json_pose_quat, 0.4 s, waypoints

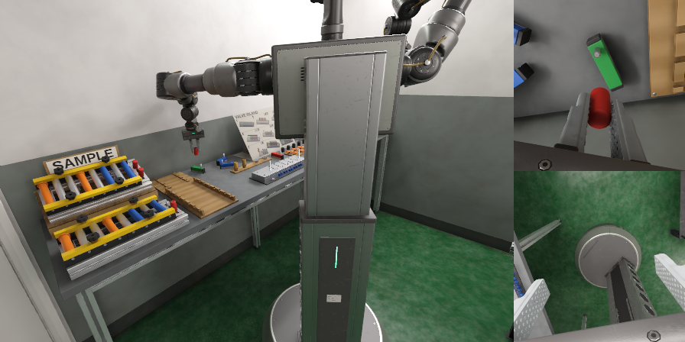R 318 -284 423, 0 0 -100, -62 -78 0, 110. L 480 633 126, 10 5 -99, -43 90 0, 20. Base. Camera -823 146 525, 92 11 -38, 9 -99 -7
{"right": {"position": [0.318, -0.284, 0.423], "rotation": [0.000, -0.945, 0.328, 0.000], "gripper": 0.110}, "left": {"position": [0.480, 0.633, 0.126], "rotation": [0.052, -0.218, 0.974, 0.012], "gripper": 0.020}, "base": [0.000, 0.000, 0.000]}

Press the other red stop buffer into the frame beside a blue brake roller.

{"right": {"position": [0.318, -0.283, 0.424]}, "left": {"position": [0.331, 0.652, 0.127], "rotation": [0.050, -0.111, 0.993, 0.006], "gripper": 0.000}}
